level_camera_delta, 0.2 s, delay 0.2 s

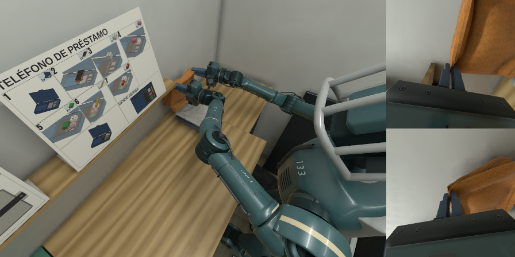R 7 581 823, -93 4 36, 3 100 -3, 7. L -73 583 707, -85 5 53, 4 100 -3, 6. Base. Camera 825, 0 79 62, 100 0 0

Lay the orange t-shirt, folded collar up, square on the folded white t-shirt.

R523516484498502497501 L521516485498502497501
